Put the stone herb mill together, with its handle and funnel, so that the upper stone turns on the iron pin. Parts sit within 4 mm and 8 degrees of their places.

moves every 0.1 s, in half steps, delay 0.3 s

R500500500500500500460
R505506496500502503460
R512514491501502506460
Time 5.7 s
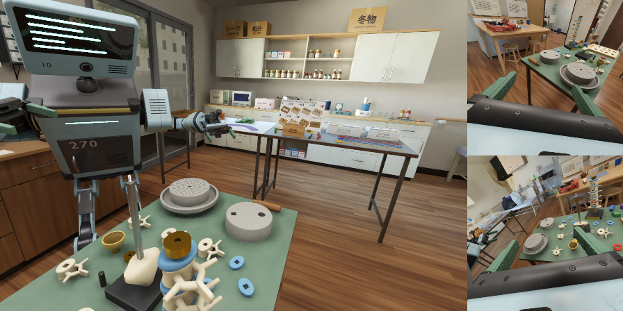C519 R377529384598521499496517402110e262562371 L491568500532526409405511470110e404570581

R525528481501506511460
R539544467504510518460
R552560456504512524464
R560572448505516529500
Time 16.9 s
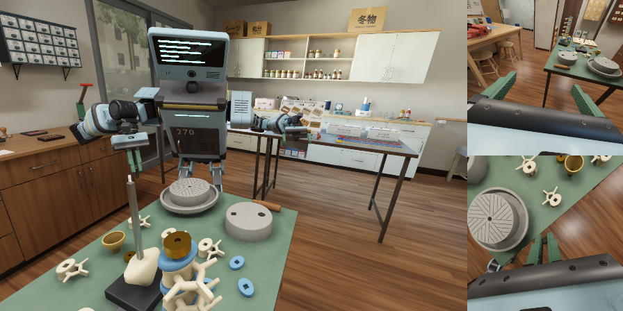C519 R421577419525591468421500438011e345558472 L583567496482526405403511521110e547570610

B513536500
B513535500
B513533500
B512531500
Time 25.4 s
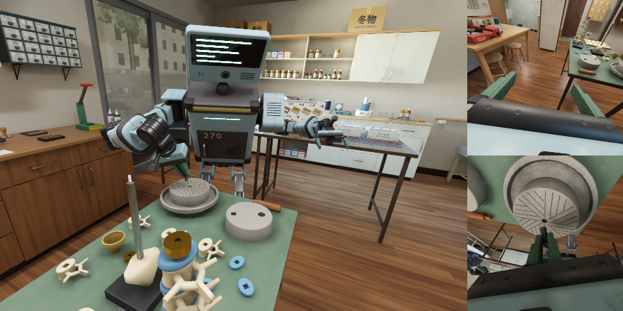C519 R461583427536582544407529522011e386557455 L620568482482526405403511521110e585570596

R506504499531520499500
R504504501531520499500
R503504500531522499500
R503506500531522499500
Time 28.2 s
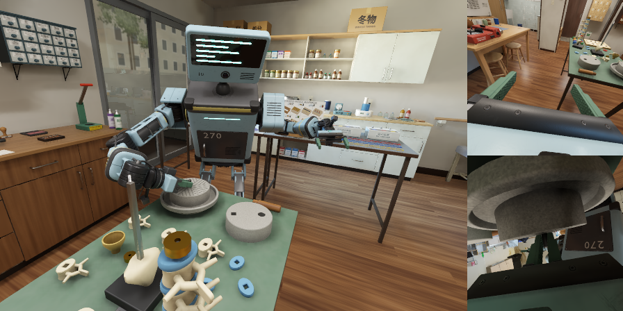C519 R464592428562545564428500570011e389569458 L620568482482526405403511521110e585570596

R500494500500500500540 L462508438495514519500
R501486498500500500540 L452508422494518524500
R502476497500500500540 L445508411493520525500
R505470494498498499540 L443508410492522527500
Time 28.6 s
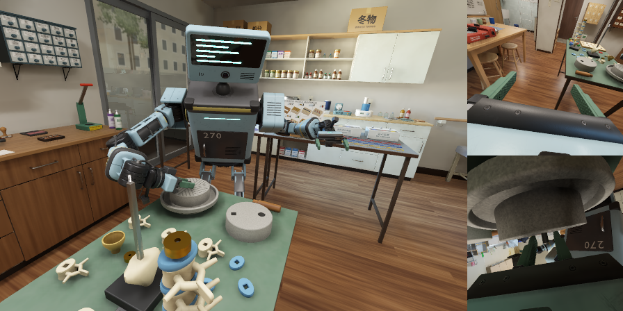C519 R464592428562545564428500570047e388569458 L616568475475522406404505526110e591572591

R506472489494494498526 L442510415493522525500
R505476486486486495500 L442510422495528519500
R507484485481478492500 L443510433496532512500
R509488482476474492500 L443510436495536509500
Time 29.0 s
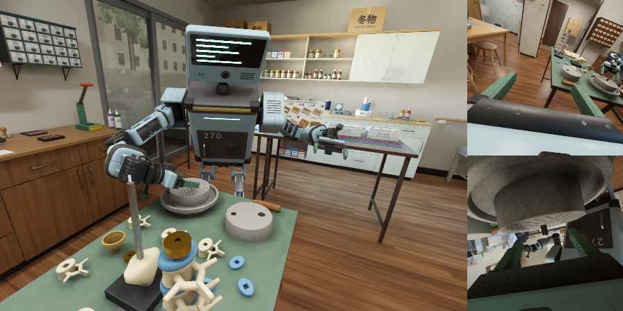C519 R465587427562545564427501569105e390566456 L604570457457511410410488542110e605578577

R510492480475474490500 L444510439497536508500e548510408
R512492479475476490500e530466478 L444510441497536508500e545502406
R511492476475476490500e530458478 L443510443498536506500
R511492476473474492500e533464480 L446510445497534498500
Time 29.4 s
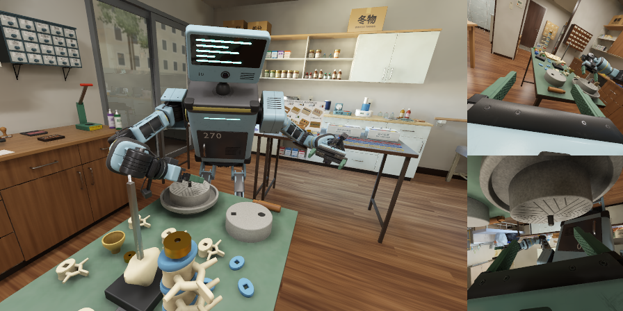C519 R466583423554552567418515555109e397562452 L591572442436504424424482563110e616582557

R511494476473474492500e533468483 L450512451497534490500
R511494476476476492500e529464485 L452514455497534488500
R511492476476476492500e530466488 L453512459497532488500
R512494479476476492500e529470489 L455512460498530486500
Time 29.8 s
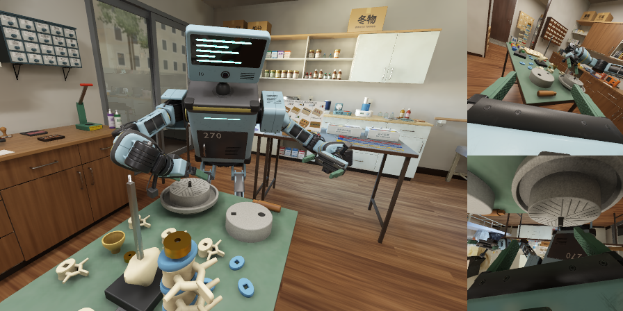C519 R469582418545561565410529533109e404554447 L579575430418502443444483581110e624580536

R513496480478478493500e525470491 L457512461498530486500e490504406
R513498480476478492500e523474493 L457514461498530483500e477518406
R514500478476476492500 L454514462498530480500
R514500478473476492500 L457514461497526478500
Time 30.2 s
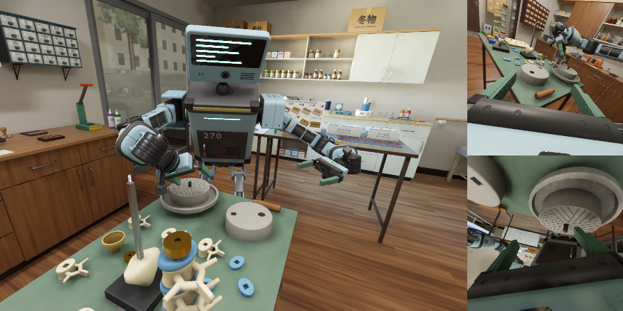C519 R471580414538569562409538514109e409549445 L570577422408509462461488591110e626577520

R518502481473474492500 L458516462498522473500
R516502482475474490500 L465514467498518473500
R519506482475474490500 L474510475497516478500
R519506482475476490500 L476510476498514480500
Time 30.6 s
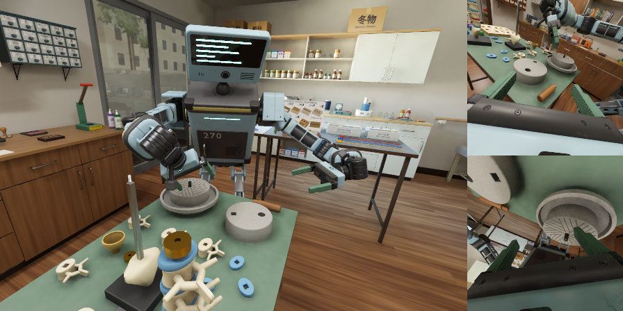C519 R474580409532577555411544490109e414544444 L561581414404522482480494598110e620580500

R521506483473476492500 L473510476497514478500
R521508486473474492500 L468514473497518475500
R521510486475474490500 L463516469498520473500
R521512486476476492500 L462518471499518469500
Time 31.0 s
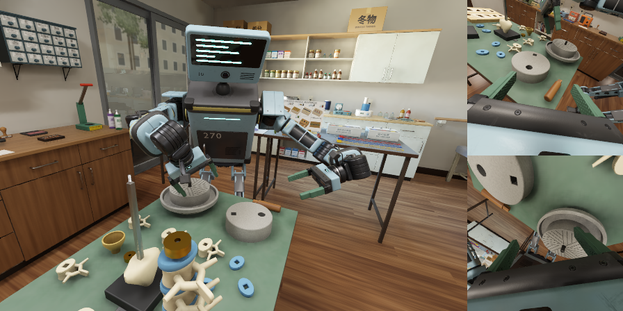C519 R478581406528585545418546465109e418543443 L555583408408538493492498600110e615577486

R523514487476474492500 L465516473497512465500
R526514490475474490500 L471516475495506464500
R526516490475476490500 L473516476495504464500
R526516490473476492500 L472516478495506464500
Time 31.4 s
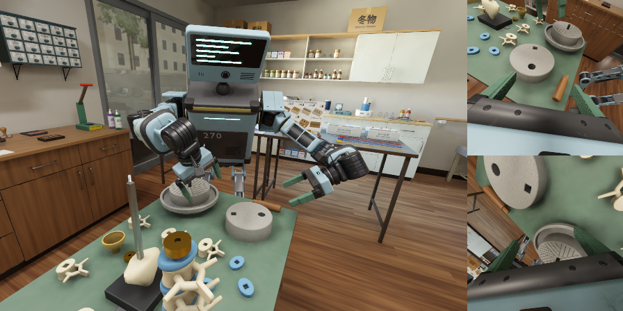C519 R483584402526591532432540439109e419542443 L547587401419559506506499600110e605572470

R526516490473474492500 L472514478495506464500
R527516491475474490500 L472514478497504462500
R525516491475474490500 L472514481497504462500
R525516491476476492500 L477510484496504469500
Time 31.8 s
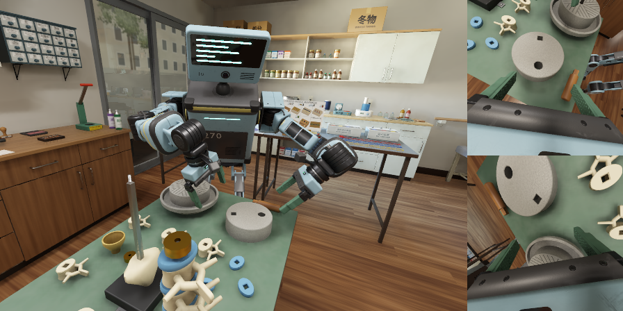C519 R489587400527595519448530420109e419544443 L541590395438578506511500599110e598566461

R526514490476476492500 L484506488496502479500
R527514491475474490500 L493504492499502489500
R527514491475474490500
R522512492479480491500
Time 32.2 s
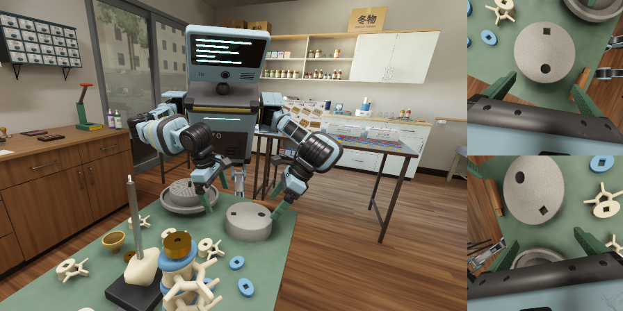C519 R495590398531595507466517407109e419546443 L535593391460591505513500599110e590562455

R518508493485484493500 L499500502
R510504497491490498500
hold
R500500500
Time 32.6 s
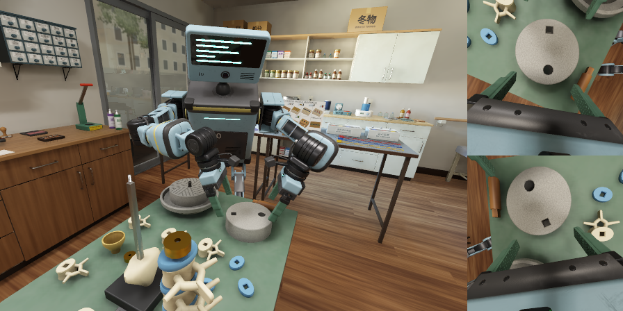C519 R500593396536593496484502401109e418549444 L535593391463593506514500599110e589561454

hold
hold
R500502500 L500502500
R504510501 L500512497
R509520502500502497500 L498524496
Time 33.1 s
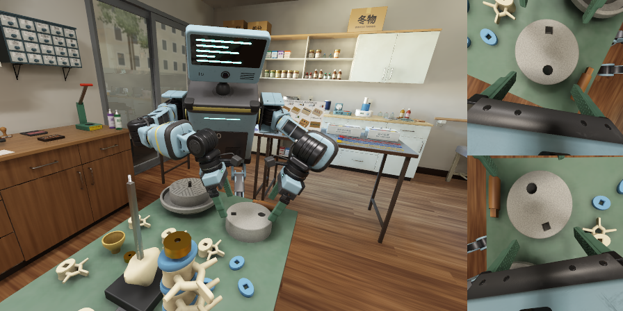C519 R501593396537593495487500401109e418549444 L535593391463593506514500599110e589561454

R509534502 L498538496
R504546501 L498548496498498499500
R503550502 L498552499
R504546501 L497548500
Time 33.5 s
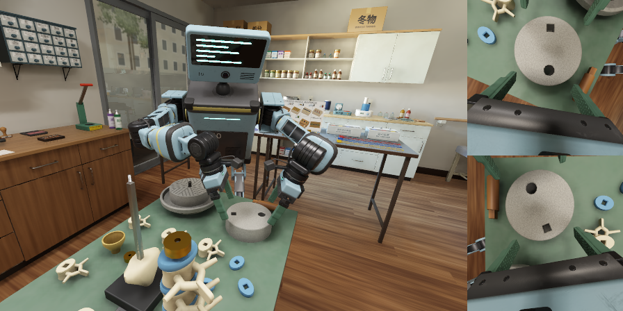C519 R502596396538592495486500401109e418550444 L535597390463593506514500599110e589562454

R511528499 L490532503
R520512498 L480514502
R522502497 L478504503
R526500495 L473502502
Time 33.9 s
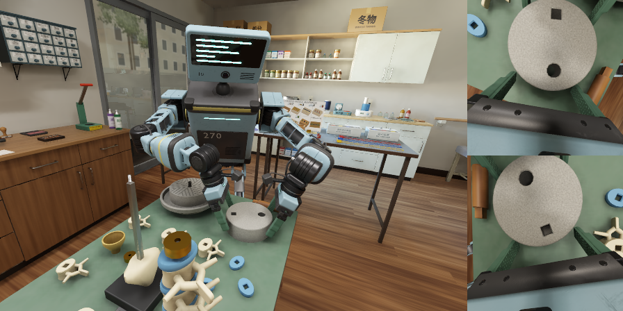C519 R503606396538592495486500401109e419555445 L534607390463593505513500599110e588567456

hold
hold
hold
hold
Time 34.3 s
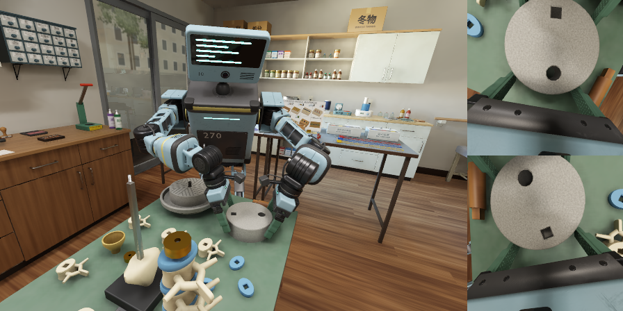C519 R504607396535593496486501401110e422555445 L533608390465594505513500599110e587567455

hold
R528494496 L472496501
R528484496 L470486502
R525466497 L469468504
R523448503 L468450508
R519434505496496489500 L465438516500494510500
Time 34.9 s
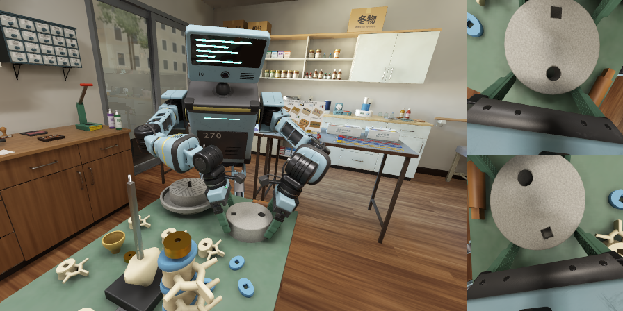C519 R504606396534594496487501401110e423555444 L533608390466594504513500599110e587567455

R516436505497488490500 L461440521500488510500
R514438505497484490500 L459442524500482510500
R509436507499482489500 L456438527500480510500
R506436512499480489500 L451438530500480510500
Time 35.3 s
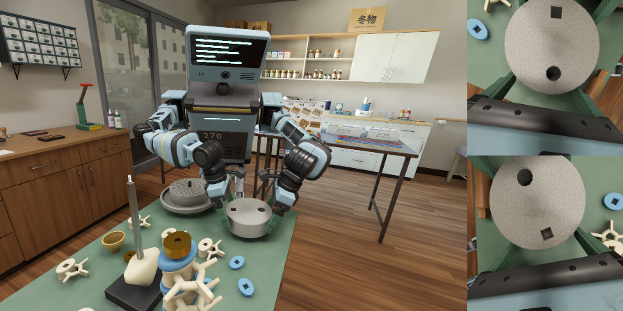C519 R502600396534594497490501400110e422551444 L532601391467594503510500600110e589564455

R506440515499482489500 L450442529498480509500
R504446518499480489500 L448450531498480509500
R504452521500480487500 L447454532497478510500
R500458526500480487500 L443460534497478510500
